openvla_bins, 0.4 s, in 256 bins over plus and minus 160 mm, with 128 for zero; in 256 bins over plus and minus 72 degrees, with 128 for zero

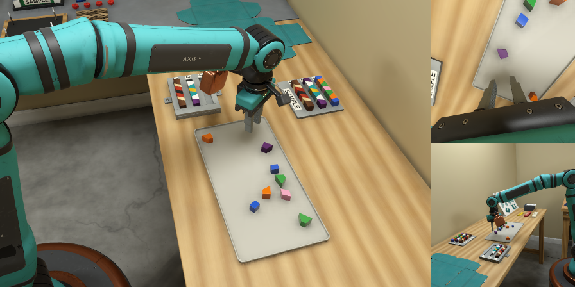R 96 -53 1003, 0 68 73, -58 60 -56, 29. Camera 758, 0 -69 -73

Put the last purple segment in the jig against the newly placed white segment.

142 148 124 128 123 123 67
